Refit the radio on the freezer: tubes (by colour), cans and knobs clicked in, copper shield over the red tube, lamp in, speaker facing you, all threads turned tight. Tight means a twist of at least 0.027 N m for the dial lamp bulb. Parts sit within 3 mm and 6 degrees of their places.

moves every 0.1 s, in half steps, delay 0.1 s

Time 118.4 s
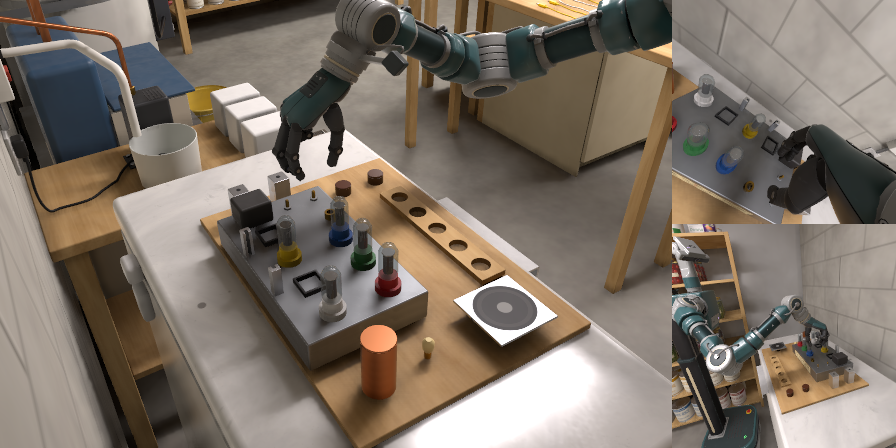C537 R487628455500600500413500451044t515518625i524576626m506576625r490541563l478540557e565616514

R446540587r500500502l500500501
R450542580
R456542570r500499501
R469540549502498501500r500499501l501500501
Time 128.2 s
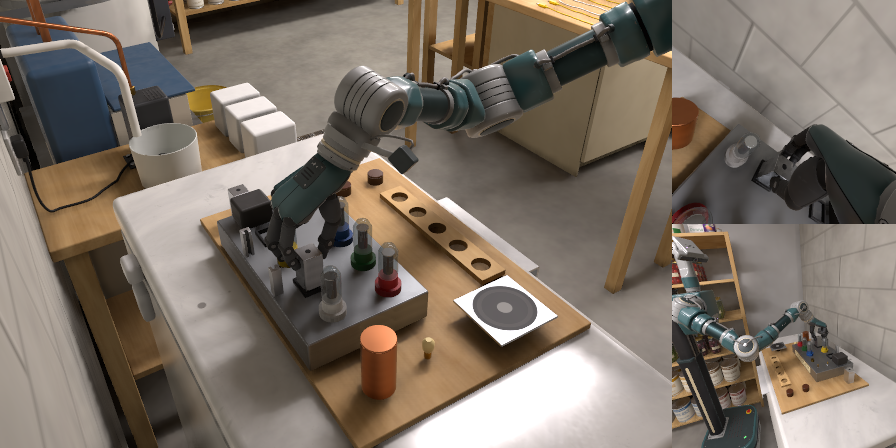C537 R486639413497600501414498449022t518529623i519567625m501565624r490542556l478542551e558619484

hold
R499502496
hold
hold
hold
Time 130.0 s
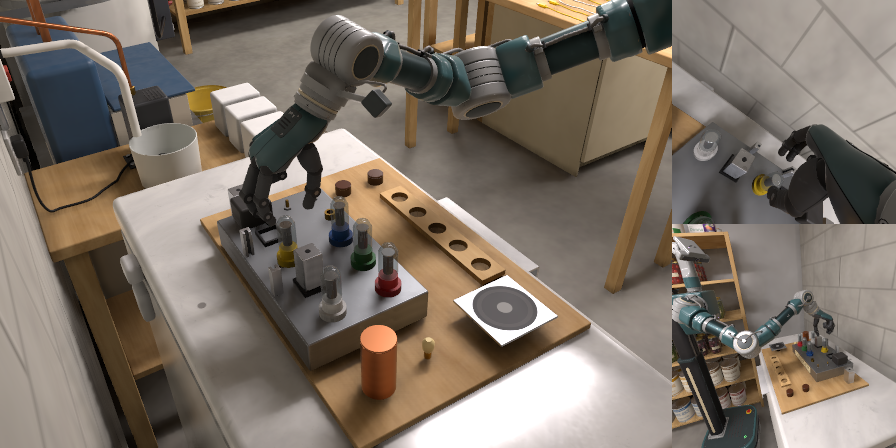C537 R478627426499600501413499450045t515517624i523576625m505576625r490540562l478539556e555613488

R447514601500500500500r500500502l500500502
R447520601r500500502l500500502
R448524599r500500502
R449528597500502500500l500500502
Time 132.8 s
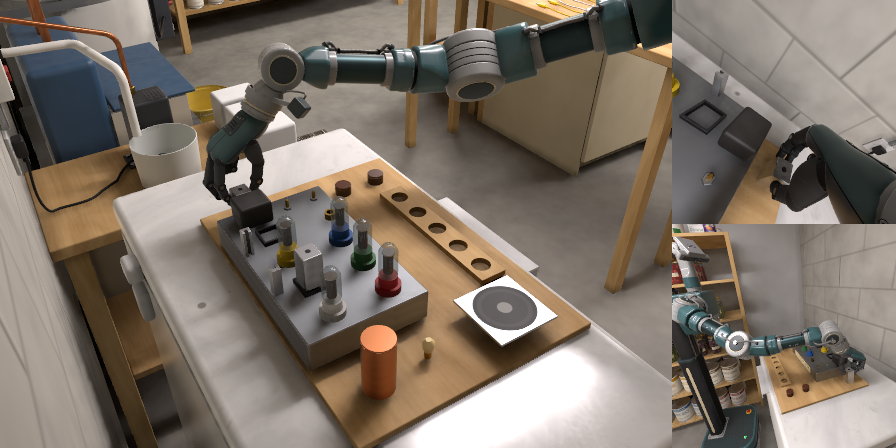C537 R454651471501600500413500451029t515524624i524567625m506569625r490540566l479539560e555609497

Rt500501500m500499500
Rt501514497i499493498m500495498r500501498l500500498
Rt503527492i498487496m500489496r500500497l500500497
R504484499t504533488i498483495m499486494
R504460499t504531488i498483494m499485494r500500497l501500497
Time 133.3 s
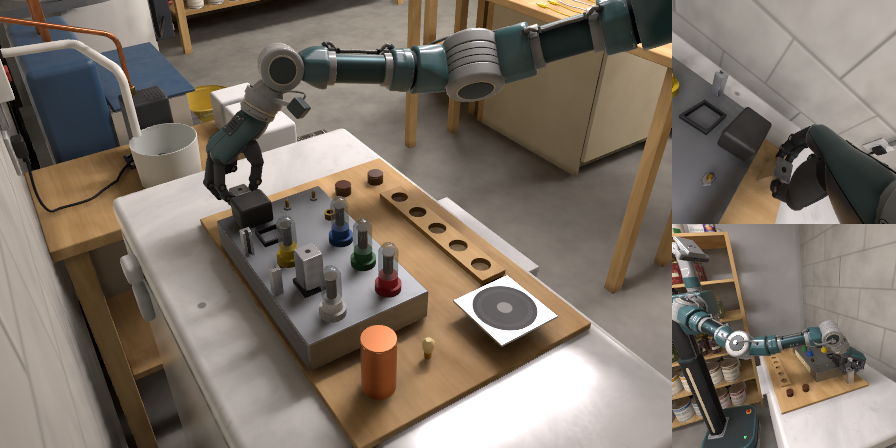C537 R454651471501600500413500451025t515527624i524566625m506567625r490540565l479539558e555609497

R506426494t504532488i497481494m499484494r500500497
R511402487l501501498
R519392475r500500497l500500498
R528394461e494470506
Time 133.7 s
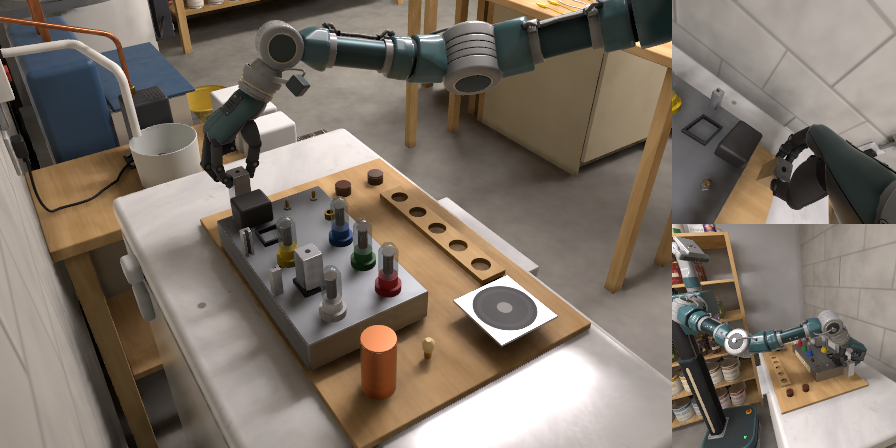C537 R455639470500600500413500451024t515527624i524565625m506566625r491540561l480539555e554605499

R539412441t504532487i498482494r499500497l500500498
R547436423
R554468408
R558498403r500501499l500501499
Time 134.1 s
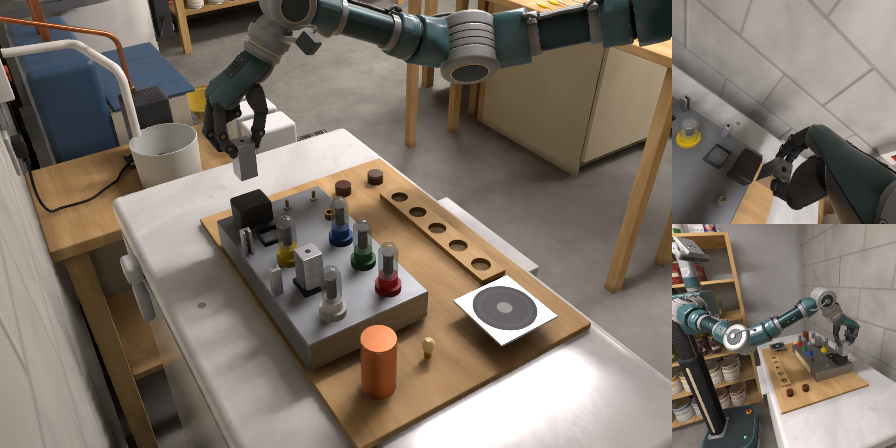C537 R460623462500600500413500451024t515527624i524565626m506566625r490540559l479540553e553602499

R551532416
R538558437
R523566463r500501499l500501499
R512556483
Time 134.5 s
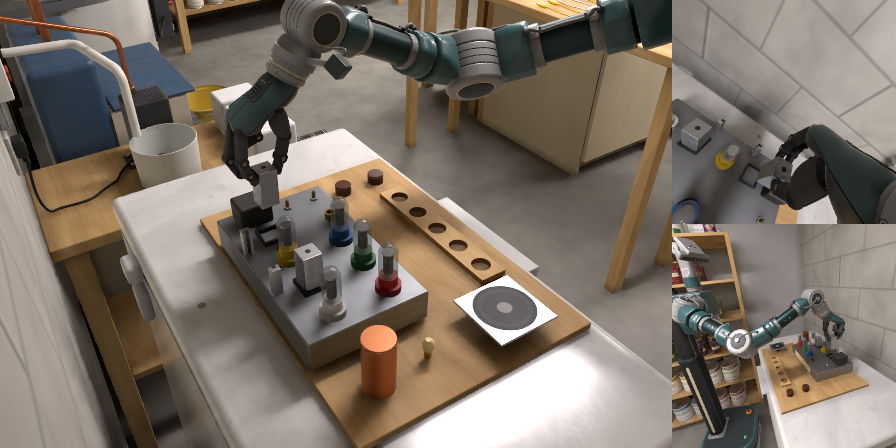C537 R470626443501600500413501450024t515527624i524565626m506567625r490541557l479541552e555609496

R506536496
Rt503532487r500501499
R503502499499500502500
hold
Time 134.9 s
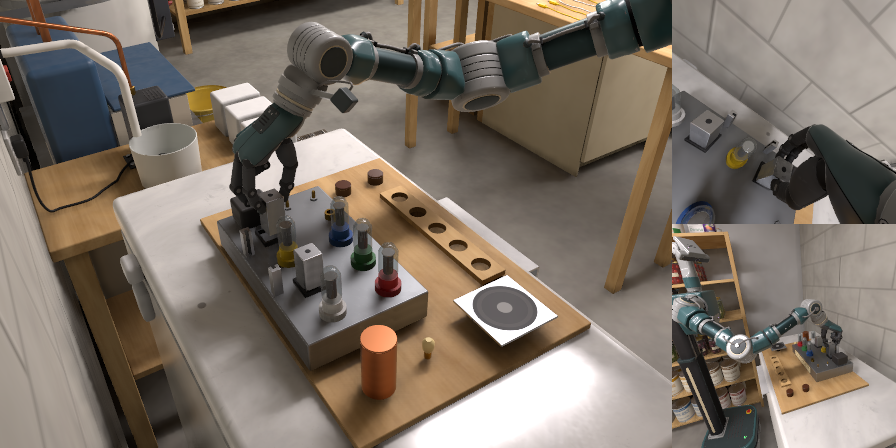C537 R472635441501600500413501450024t515527624i524565626m506567625r490541556l478541551e557613496

hold
hold
R498500499501504498500
R494502498501506498500
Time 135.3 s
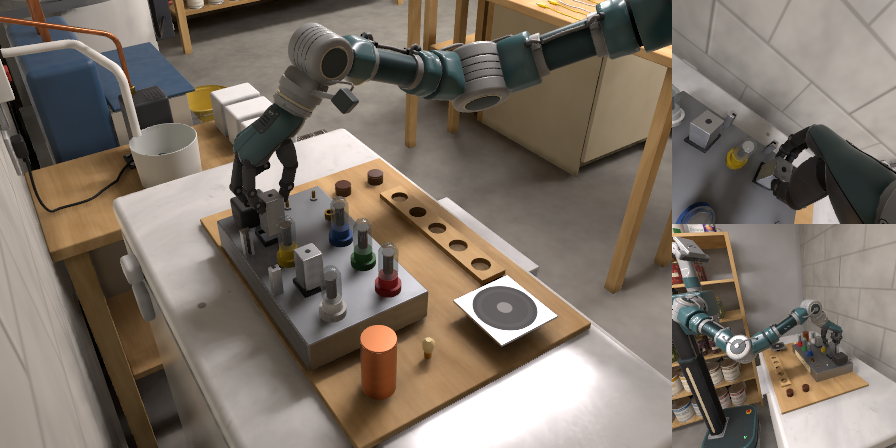C537 R471635441500600500413500451024t515527624i524565626m506567625r490542556l478541551e557613496

R494506498501508498500
R499506497
R503508499
R503508499
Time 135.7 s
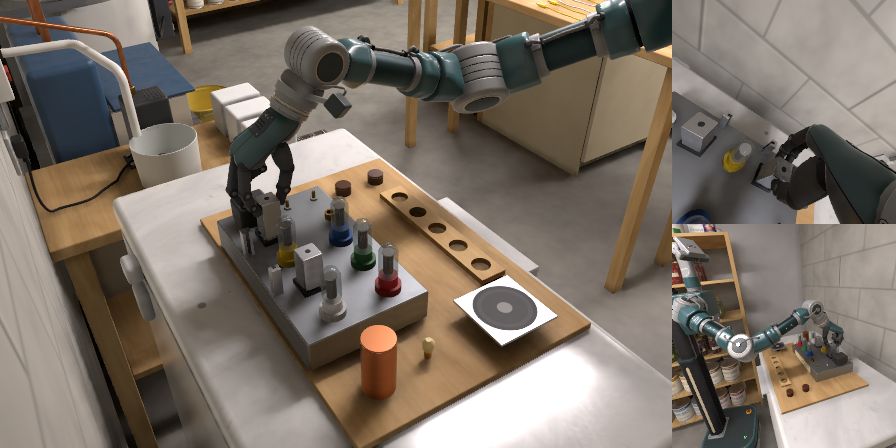C537 R470636441502600500411501454024t515527624i524565626m506567625r490542556l478541551e556613495

R502508501
R503506499
R504504499
hold
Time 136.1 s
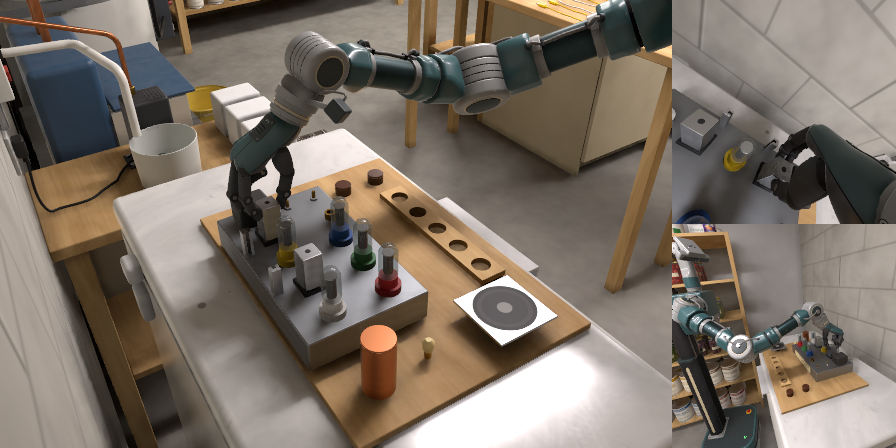C537 R470638441501600500411501454024t515527624i524565626m506567625r490542556l478541551e557614495

hold
R503500499t505535486i497480493m499483493r499501500
R503502499t507546476i496474489m499477489
R504506499t507547474i496473488m499476488
R504508499t507549473i495471488m499474488
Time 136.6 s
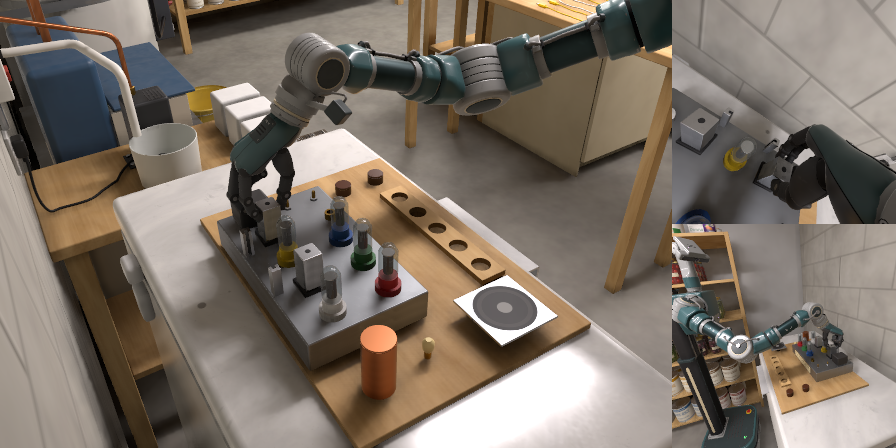C537 R470638441501600500411501454024t515527624i525565626m505566625r490543556l478541551e557614495

R506512502
R506518502
R506522500
R506526500t508549472
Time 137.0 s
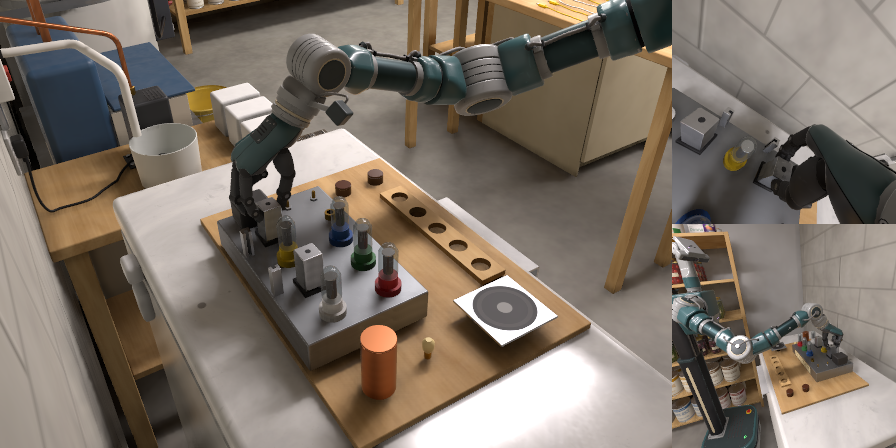C537 R470638441500600500411500454023t514527624i524565626m512566625r490543556l478541551e557615495

R508532501
R508536501
R508540503
R508544503
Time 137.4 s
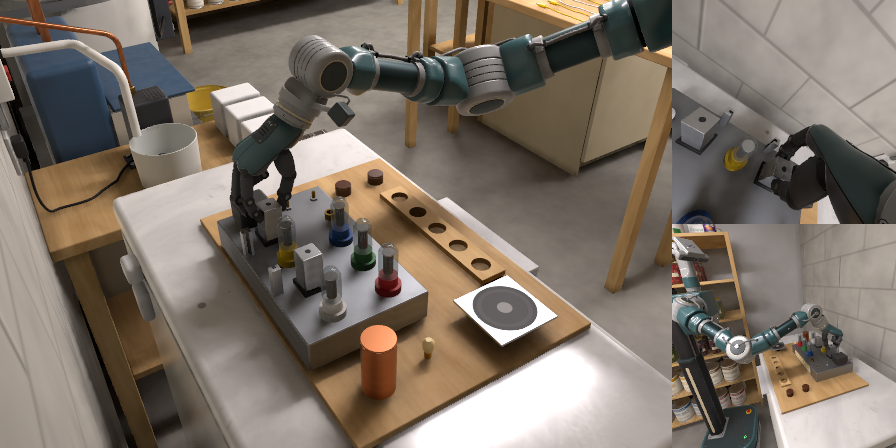C537 R470639441499600499411499455023t514528624i524565626m512566625r490543556l478541551e558615495

R508550503
R509554503
R511556504
R498500499500500500500
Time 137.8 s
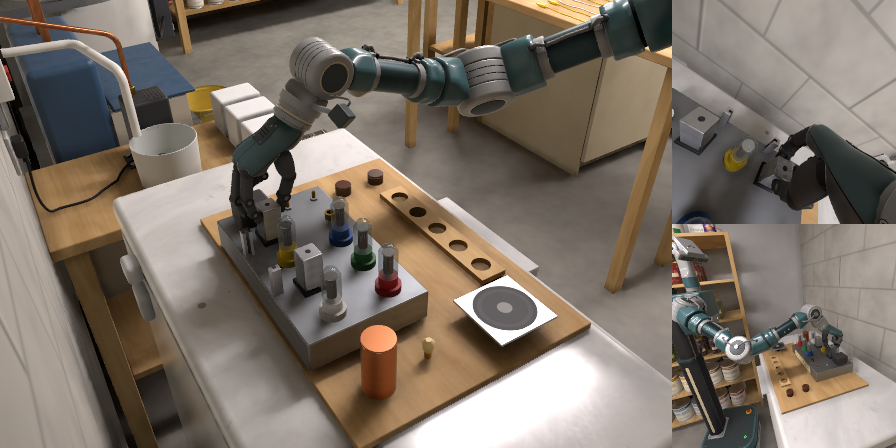C537 R470639441499600498411498455023t514528624i524565626m512566625r490543556l478541551e558616495

hold
R499502497
Ri496474489m494477489
hold
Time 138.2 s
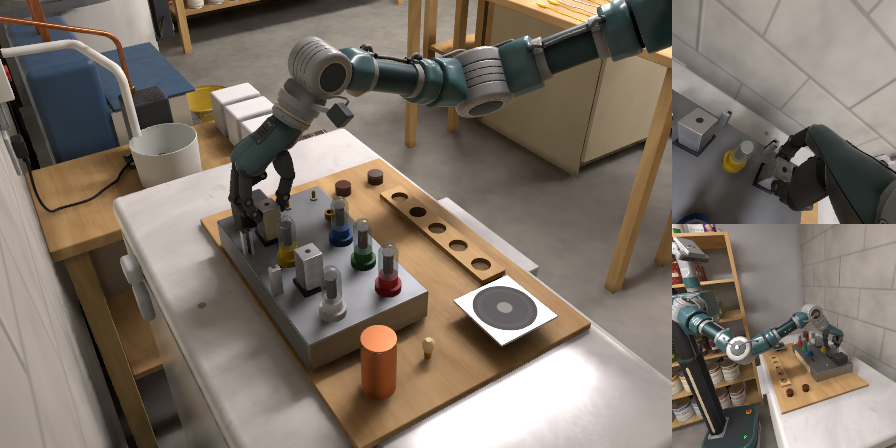C537 R470639441499600498411498455023t514526624i524564626m511565625r490543556l478541551e558616495

hold
R503500499t503528490i497486495m495487495
Rt499500500i499500500m500499500
R502498501t500499500i500501500m501500500
R504498501t501499500i500502500m502501500
Rt501499500i500502500m501502500
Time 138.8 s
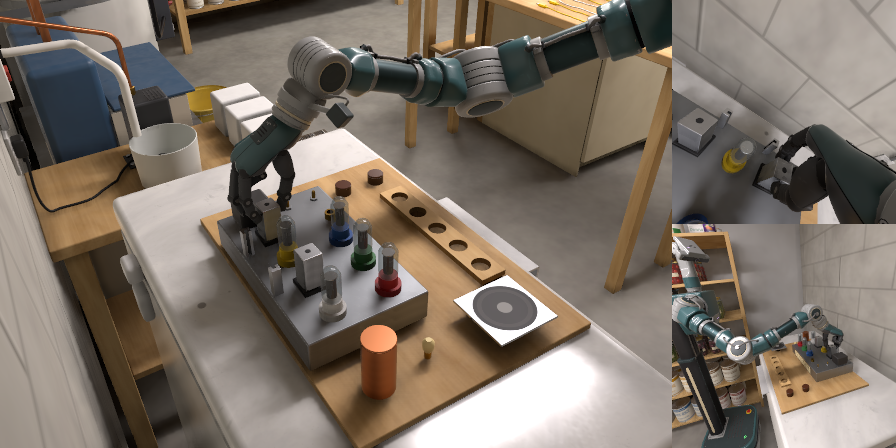C537 R469639441499600498411498455027t514523624i524565626m512566626r490543556l478541551e558615495

R504492499t500499499i500503499m501502499
R504474499t500494499i500507499m499507499r500499502l500499501
R509454505t501498500i499504500m498503500r501497504l501498505
R523448531500498500500t501495500i499508500m497506500r500498506l500499504
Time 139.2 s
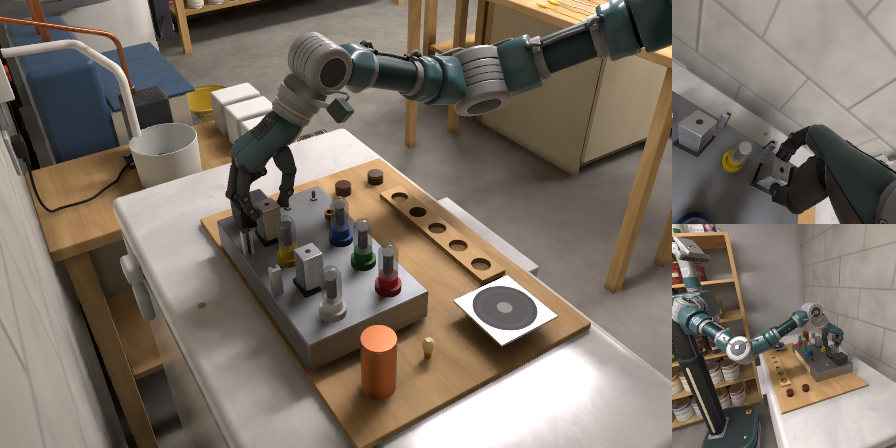C537 R470636441499600498411498455036t514520624i525570625m512572625r490542557l478541552e558615496

R539460559500496500500t501498501r500499504l500499503
R551486582499496502500i500504500m497503500l500500502
R553510587m497501500r500500502
R555530588500498500500r500500502l501500502
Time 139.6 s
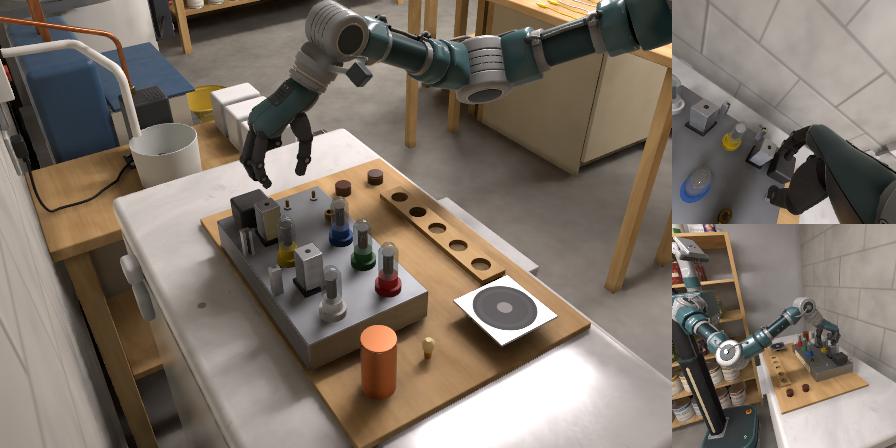C537 R477630453498600498412497453043t515518624i524576625m508576625r490540562l478540556e561615506

R552536585r500500502
R552542583502498501500r500500502l500500502
R551546582r500500502l500500502
R549552580500498500500
